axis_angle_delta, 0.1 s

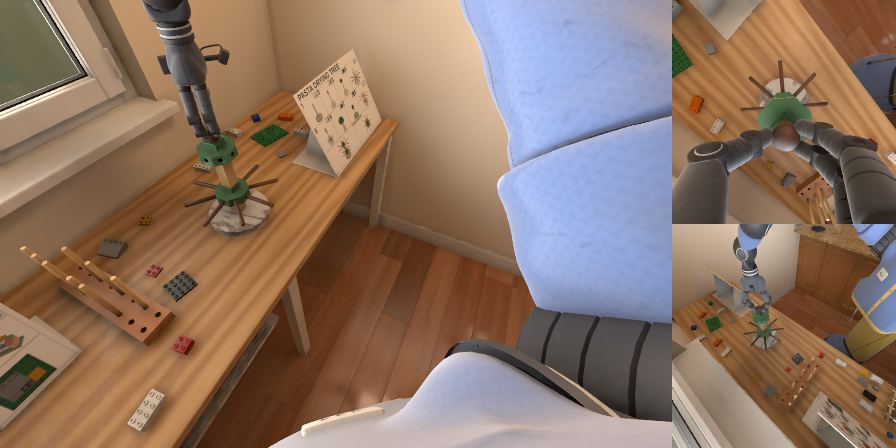R 825 -13 309, -1 1 -100, -99 14 1, 25, tips 0 -25 176, 15 23 177, -15 23 178. Base. Camera 127 -34 688, 59 -26 -76, -40 -91 0

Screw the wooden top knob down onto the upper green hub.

position: 0.0 0.0 -0.1; rotation: 0.00 0.00 -1.00 24.0; gripper: 1.1; thumb: 0.0 0.9 -0.3; index: 0.0 -0.6 -0.2; middle: 0.0 -0.9 -0.3
base: 0.0 0.0 0.0
